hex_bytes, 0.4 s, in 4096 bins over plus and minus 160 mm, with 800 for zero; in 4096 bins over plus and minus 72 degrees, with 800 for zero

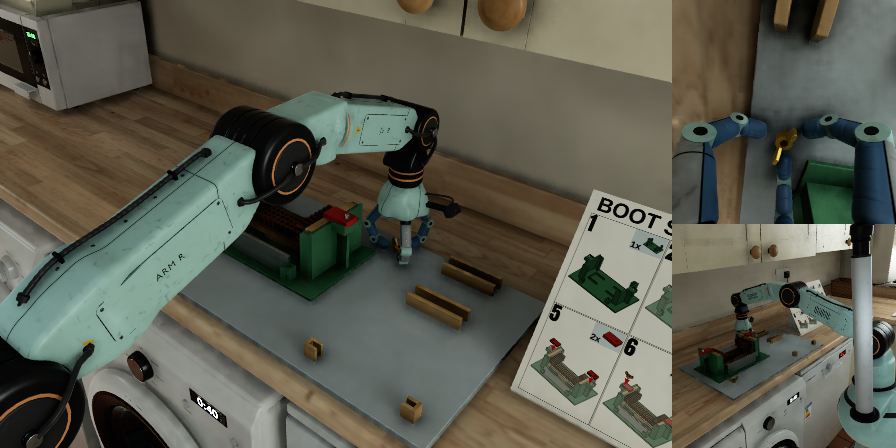R 130 646 931, 0 100 -1, -84 0 -54, 42, tips 0 -29 133, 25 14 132, -25 14 132. Base. Camera 658, 1 53 85, 100 -2 0

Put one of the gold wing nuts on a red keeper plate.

800800800800800800DD98008997FF77D7BF8028847B2802800800800
